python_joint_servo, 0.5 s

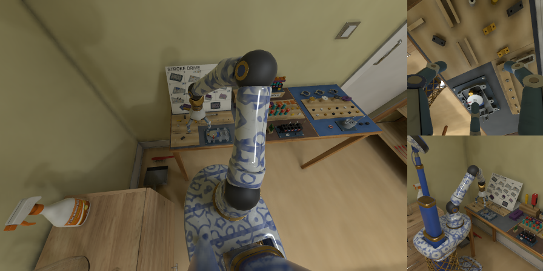R joints 22 36 35 109 -29 44 94, 498 43 70, 0 0 -100, 43 -90 0, 116, tips 0 -66 146, 57 33 147, -57 33 147. Torso joints 527. Base. Head -14 57. Camera 8 134 728, 52 -13 -84, -25 -97 0
arm.servo_j([0.384, 0.629, 0.613, 1.903, -0.510, 0.770, 1.639])
arm.gripper.move(0.116)
arm.move_thumb(0.000, -0.066, 0.146)
arm.move_index(0.057, 0.033, 0.147)
arm.move_middle(-0.057, 0.033, 0.147)
torso.move(0.527)
base.move(0.000, 0.000, 0.000)
head.move(-0.251, 1.001)

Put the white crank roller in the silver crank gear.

arm.servo_j([0.089, 0.837, 0.552, 1.560, -0.525, 0.891, 1.771])
arm.gripper.move(0.081)
arm.move_thumb(0.000, -0.053, 0.147)
arm.move_index(0.039, 0.022, 0.147)
arm.move_middle(-0.037, 0.021, 0.147)
head.move(-0.253, 1.000)
